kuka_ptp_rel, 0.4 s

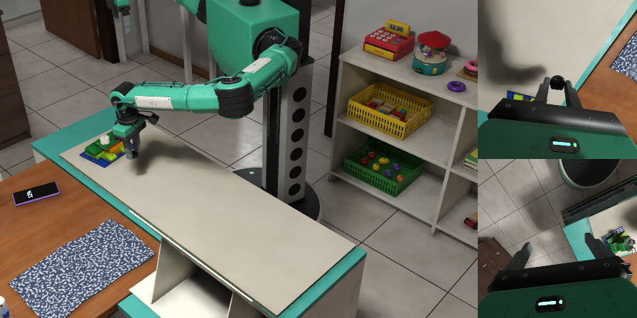R joints 109 77 -81 125 -69 110 -128, 404 -373 325, -1 0 -100, 0 100 0, 110. L joints 101 38 -108 97 97 -78 -1, 610 187 137, 0 1 -100, 85 52 0, 31. Torso joints 565. Base. Camera 1081 1679 1224, -40 -70 -59, -86 51 -1

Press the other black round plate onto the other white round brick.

R: PTP_REL {A1 0.04, A2 -0.01, A3 0.03, A4 0.01, A5 0.05, A6 0.04, A7 0.03}
L: PTP_REL {A1 -1.76, A2 -14.56, A3 2.04, A4 -10.06, A5 1.85, A6 -0.81, A7 -0.06}
L: GRIP(20.9)
